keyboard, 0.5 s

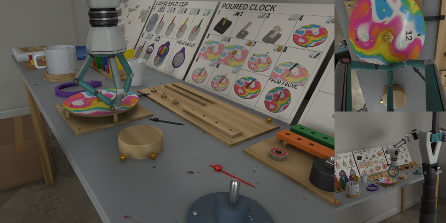R -128 260 595, 1 100 2, 100 -1 -6, 0, tips 0 -5 167, 5 3 167, -4 3 167. Camera 284, 0 39 92, 100 0 0

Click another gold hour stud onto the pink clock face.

> d72 r46 s3 i21 e11 l14 z18 thumb 0 -12 3 index 13 7 3 middle -13 7 4
